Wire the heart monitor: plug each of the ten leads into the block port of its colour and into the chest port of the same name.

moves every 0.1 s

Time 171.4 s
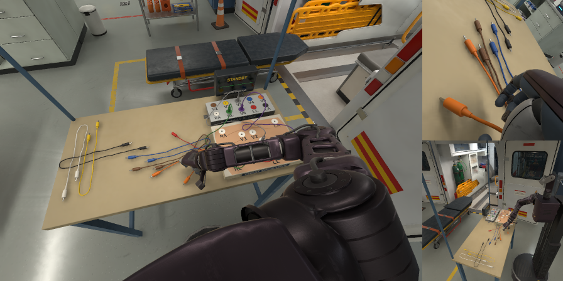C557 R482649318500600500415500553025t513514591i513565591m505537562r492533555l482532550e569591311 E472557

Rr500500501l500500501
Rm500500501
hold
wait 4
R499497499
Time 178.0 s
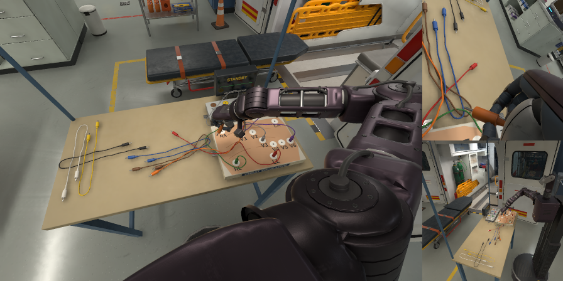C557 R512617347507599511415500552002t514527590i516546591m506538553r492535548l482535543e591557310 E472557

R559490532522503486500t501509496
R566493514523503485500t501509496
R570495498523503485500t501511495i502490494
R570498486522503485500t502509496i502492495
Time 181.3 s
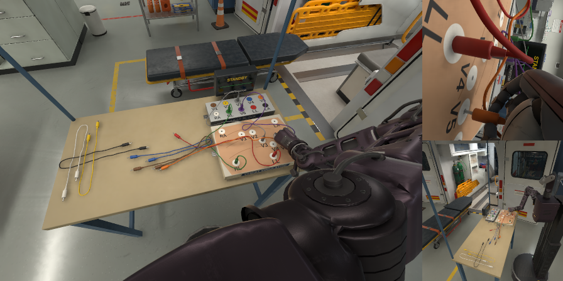C557 R576642352546560566420496560002t513528590i516547592m506538552r491537547l482536542e600554298 E472557

R500501500t503512495i502488493
Rt503513494i502486491
Rt503515493i503485490
Rt504516492i504484489
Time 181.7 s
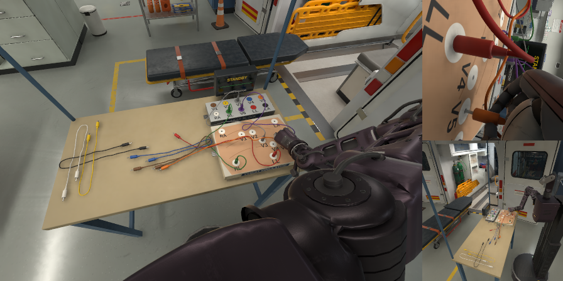C557 R576642352546560566420496560001t513528590i516546592m506538552r491537547l482536542e600554299 E472557

R499501500t504520489i504481486
R499503500500500501500t505521488i505480485
R499506500
R500508499
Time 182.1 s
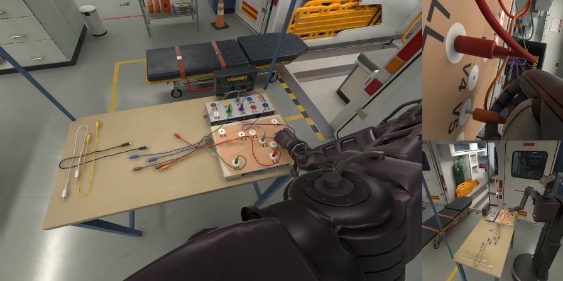C557 R576642352546560566420495560000t513529589i516546592m506538552r491537547l482536542e600554299 E472557

R500510499t505520488
R500511499
R500511498
hold
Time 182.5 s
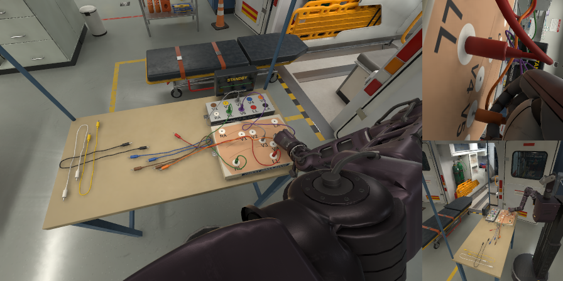C557 R577644353545560566420494560000t511530589i516546592m506538552r491537547l482536542e599556301 E472557

hold
hold
hold
hold
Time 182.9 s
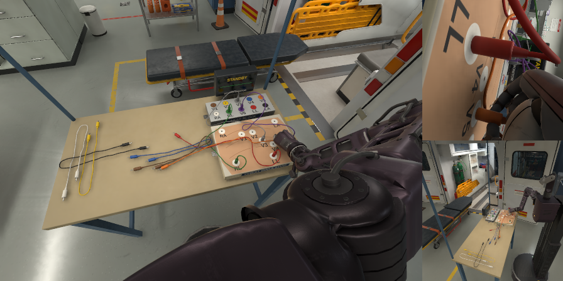C557 R577645352545560566420494560000t511530589i515546592m506538551r491537547l482536542e599556301 E472557

R499501500492500504500i505480484
R499499501486500509500t505514493i503486489m500500502r500499502l501499502
R499498501483500512500t504503499i501498496m500499505r500499503
R499497500484499512500t503495501i499508499m500498508r501498507l501498506
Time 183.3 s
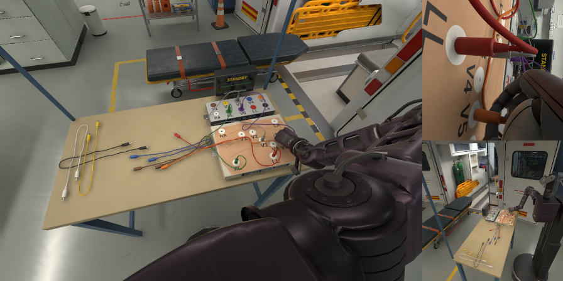C557 R576645352539572557421496561002t512529590i516547592m506539551r491536548l482535544e601552298 E472557

R496486496489500508500t503494501i499509499r500499505l500499504
R492472492494500504500t502495501i498509500m499499507r500499504
R488453493497500502500i499504500m499501508r500500503l500500501
R484441495495500502500t500499500i500501500m500500505l500500501
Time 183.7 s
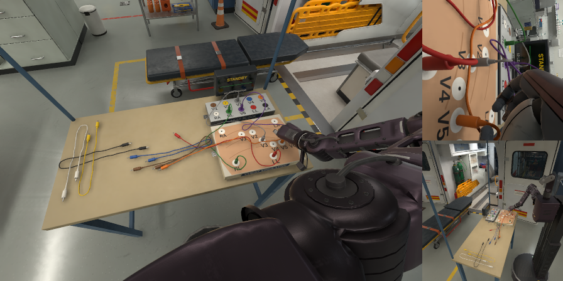C557 R574636349534581549421496561011t515523591i514557591m505536561r492534554l482534548e604544290 E472557

R473437500492501503500i500499500m500500502l500500501
R458443503489502506500t500501499r500499501l500500501
R441461502486502509500t500501500l500500501
R430481498485503512500
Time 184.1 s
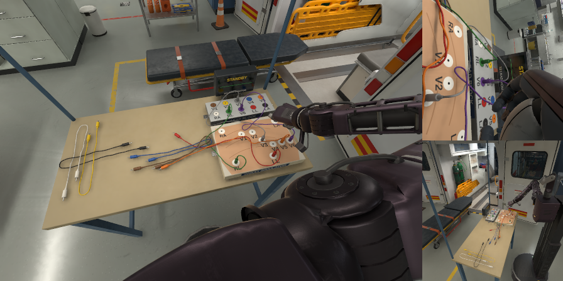C557 R560615350529589536423499563011t515523590i514556591m505536563r492534556l482533549e604532288 E472557

R424494494485504513500l501499501
R423499492486505513500
R423501491486504513500
R424504491486504513500
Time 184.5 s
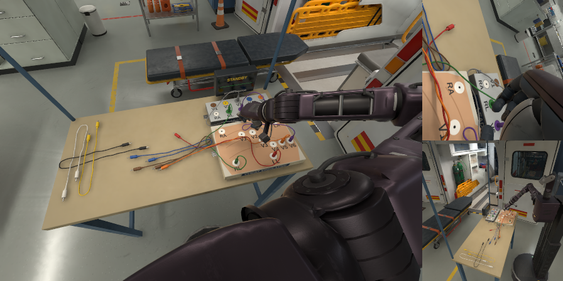C557 R530614346515597517426499568010t515524591i514556591m505536563r492533556l482533550e599547300 E472557

R423507491486504513500
R424511492487504512500
R424515492488504513500e452554529
R425518491489504513500
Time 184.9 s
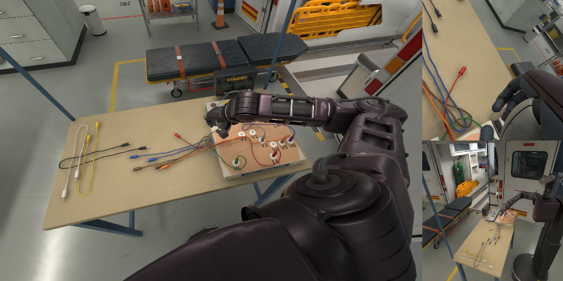C557 R501618342498600498430500572010t515524591i514556591m505536563r492533556l483533550e584571312 E472557

R425520490489504513500
R427521490489504513500
R429524491489504513500
R433528492489504513500
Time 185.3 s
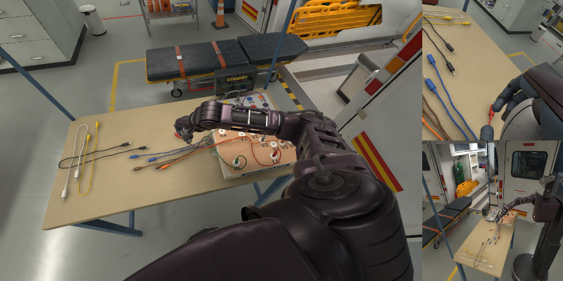C557 R472626338481597483434500575010t515524591i514556591m505536563r492533556l483533550e563588317 E472557

R441534492489505514500
R452541493489505514500
R464546495490505515500
R475546497491504514500
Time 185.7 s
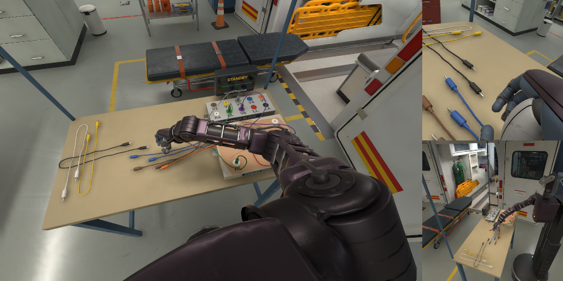C557 R451640335463588470438501579010t515524591i514556591m505536563r492533556l483533550e548600313 E472557

R484538498493503511500
R491527499495503507500
R496514500
hold
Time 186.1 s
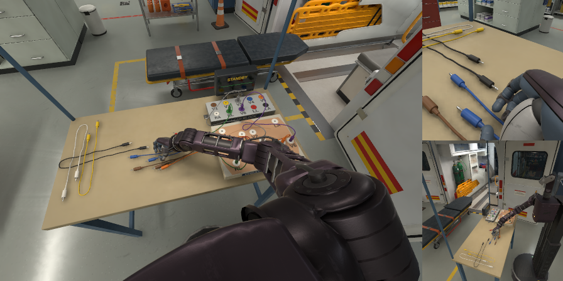C557 R446651335453581465441501581010t515524591i514556591m505536563r492533556l483533550e543605309 E472557

hold
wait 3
R500500499
R500500498
hold
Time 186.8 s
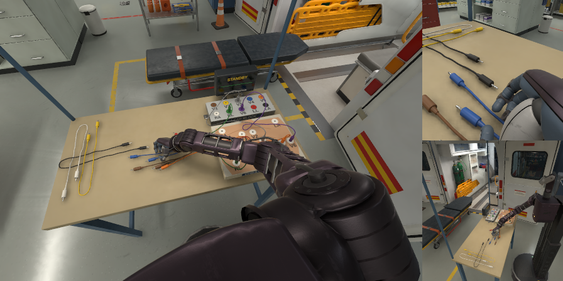C557 R446651335453581466441500581010t515524591i514556591m505536563r492533556l483533550e543605308 E472557

hold
hold
R490507496500503500500t500504500i501495500
R481514493501505500500
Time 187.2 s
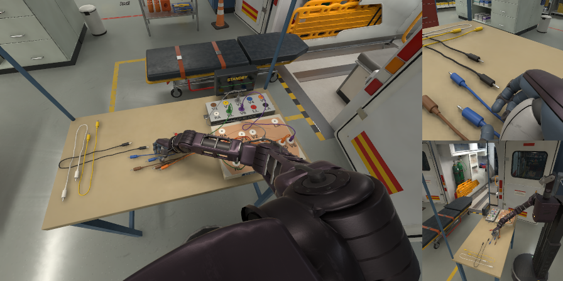C557 R444653334452581466443500582007t515525591i515554592m505536563r492533556l483533550e542605307 E472557

R482517493501505500500i501495500
R489514496t500502500i500495500
R496509499i500495500
Rt500498500i500499500
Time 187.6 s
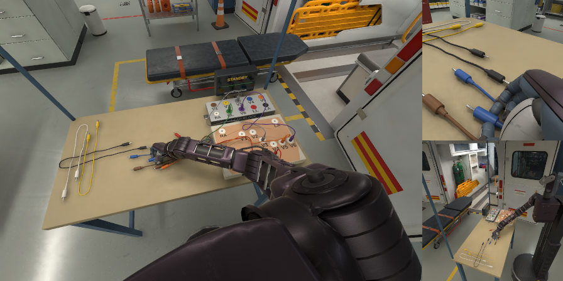C557 R440657333451581469446499584004t515527591i515549592m505536563r492533555l483532550e537609304 E472557

Rt500502498i501496498m500500499r500501499l500501499
Rt500504498i501495498m500500497r500500497l500500498
Rt500505498l500500498
Rm500500497l500500498
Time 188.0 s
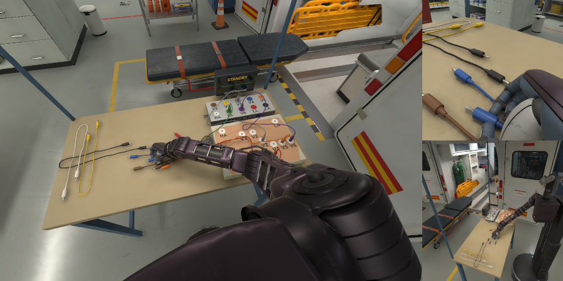C557 R440657333451581469446499584003t515526590i516548592m505536560r492533553l482533548e537609304 E472557

Rm500500497r500500498l500500498
Ri501496498r500500498
Rm500500497r500500498l500501498
hold
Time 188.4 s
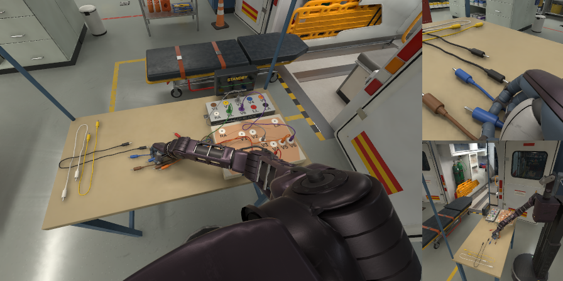C557 R440657333451581469446499584003t515527590i516548592m505536556r492533551l482533545e536609304 E472557

Rm500500498r500500498
hold
hold
Rm500501499r500501499l500501499
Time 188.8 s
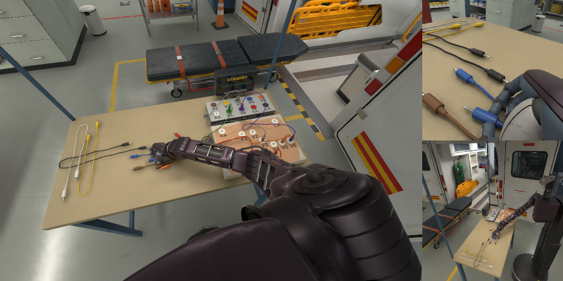C557 R440657333451581469446499584003t515527590i516548592m505536555r492533550l482534545e536609304 E472557

hold
R500498499t500507497i501493496r500501499
R500489499t501513494i502488493r500501499e504495505
R501476500501499498500t502516492i503485491
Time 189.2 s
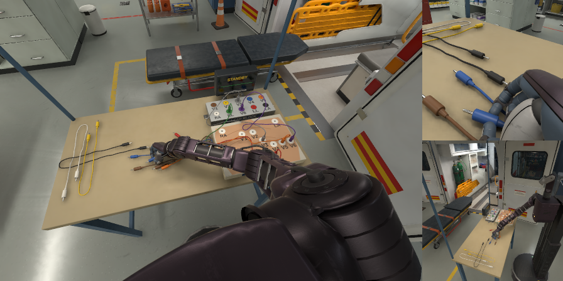C557 R441655333451581469446500584002t514528590i515548591m505537554r492535549l482535544e537609304 E472557

R506458502504499494500t502511495i502489494m500500499r500501499l500500499
R512446504507499489500i502490494r500501499
R518439506510499486500t502512494i503489493
R524439508511498483500t502514493i503487492r500501499
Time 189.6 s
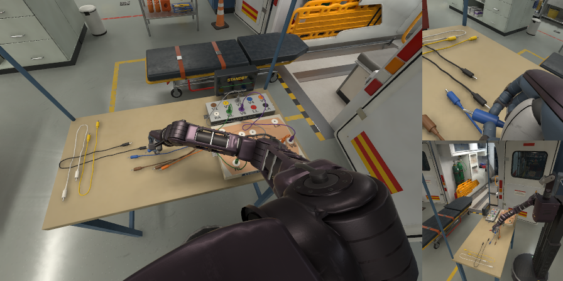C557 R446635335464590477445499583002t514528590i515548592m505537553r492536548l482535543e541603310 E472557

R535445512512497481500t502515492i503486490
R546454516513496480500t502516491i503485489e525457532
R558468519514496481500m500500499e539445532
R566479521514496481500e548441525
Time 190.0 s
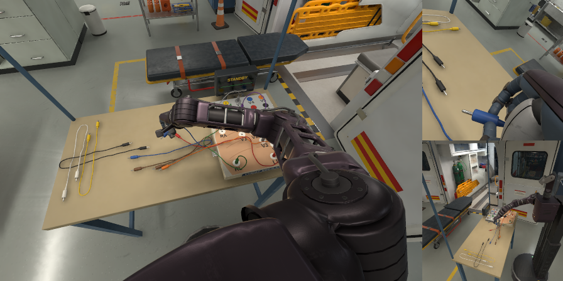C557 R466620342488599493441498581002t514528590i516548592m505537553r492536547l482535543e550588322 E472557

R570487522514495481500t503516491e550452510
R571489521513495481500e549463498
R572491518514494481500e550469489
R572492513515493482500
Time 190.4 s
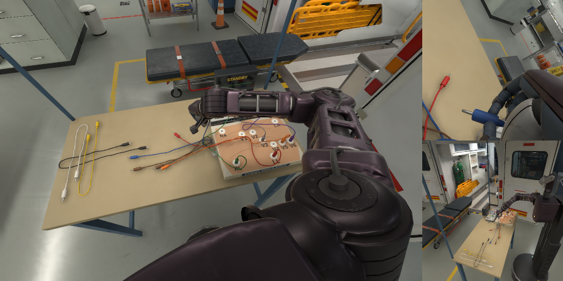C557 R490616350509599510436499577002t514528590i516548592m505537552r492536547l482535543e569572322 E472557

R573493506516491483500
R575496499517489484500t503513493i502487492
R575498493518487484500t502508496i501492495m500501500
R575499489519487485500t502507497i501493496
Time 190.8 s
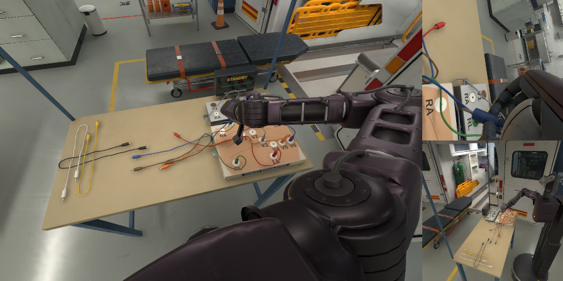C557 R523614352528588538424496565002t515528590i516548592m505538552r492536547l482535543e590559310 E472557

R574500488518486485500
R573502488518486485500
R570507490518485487500
R565516493518485489500
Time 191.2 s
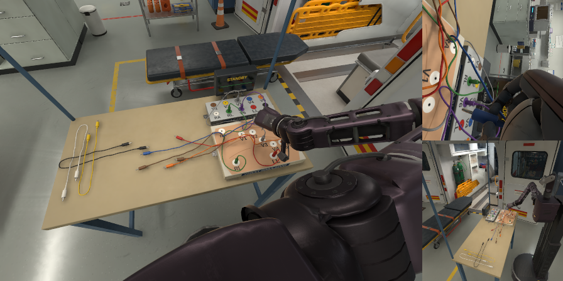C557 R552615349533570564412497548003t515528590i516548592m505538552r492536547l482535543e603540293 E472557

R553529497516484492500
R538540500512484495500
R521545502508488497500
R510543501505492499500
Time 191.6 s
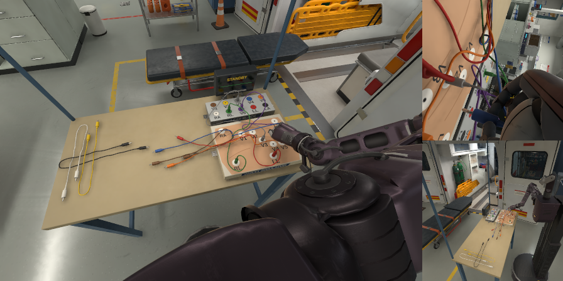C557 R566630349524558578405497531003t515528590i516548592m505538552r492536547l482535543e604542292 E472557

R501533501503496500500t502508496i501492495
R499523500
R498511500
Rt501508497i501493496
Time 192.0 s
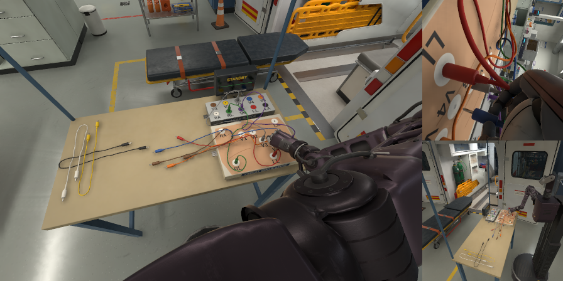C557 R566638349522556580404496529003t515528590i515548592m505538552r492536547l482535543e601550296 E472557

hold
hold
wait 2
R498499500
hold
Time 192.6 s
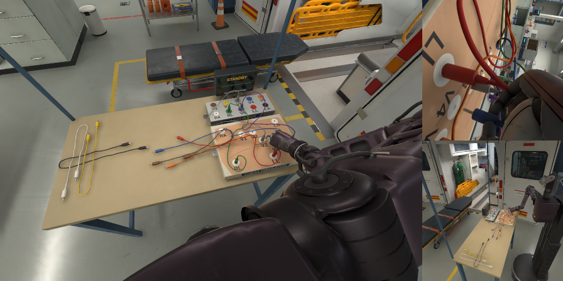C557 R566638349522556580404496529003t515528590i515548592m505538552r492536547l482535543e601550296 E472557

hold
hold
hold
R499502501497500497500
R499504501495500496500
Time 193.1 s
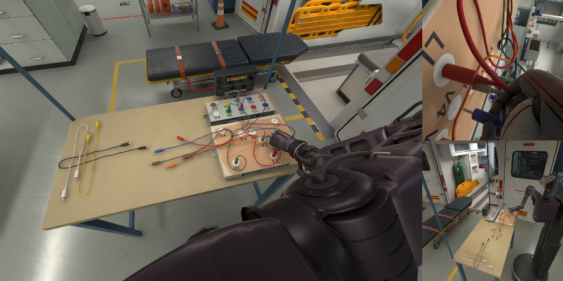C557 R566638350523558579404499529003t515528590i515548592m505538552r492536547l482535543e601550296 E472557

R498506501
R498506500499500498500
R499506500500500499500
R499504500
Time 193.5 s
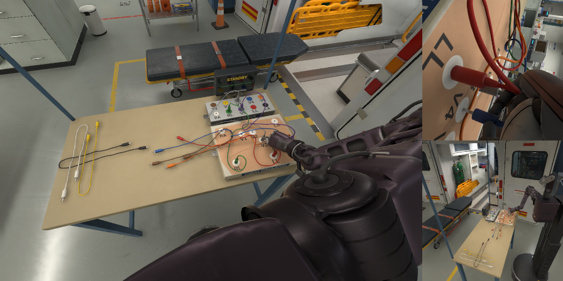C557 R566641350524559577404501529003t514528590i515548592m505538552r492536547l482535543e601551297 E472557

R499502499
R498501497
R499502498
R499502499
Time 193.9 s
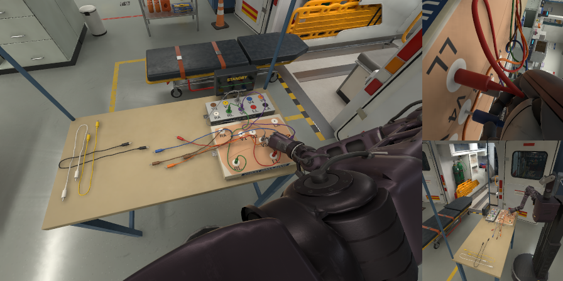C557 R566641349524559577404501529003t514528590i515548592m505538552r492536547l482535543e601552297 E472557

R499502500
Rt502509496i502491495
Rt502511495i502490494
Rt503513494i503488493
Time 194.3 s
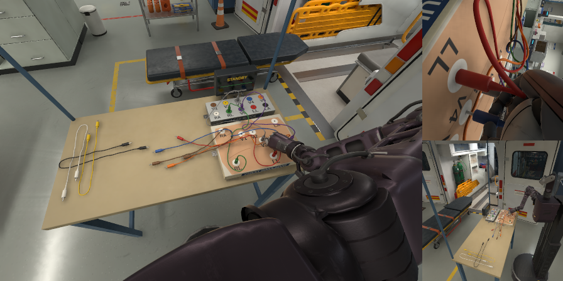C557 R566641349524559577404501529003t514528590i515548592m505538552r492536547l482535543e601552297 E472557

Rt503514493i503487492
Rt503516492i503486491
R500501500500500501500t504520488i504482487
R500503500502500503500i504481486
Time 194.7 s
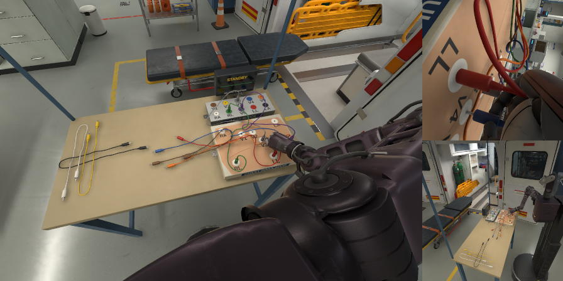C557 R566641349524559578404500529002t514528590i515548592m505538552r492536547l482535543e601552297 E472557

R500506500502500503500t504521488
R500509499501500502500t504521487
R500509500i504480485
R500511499
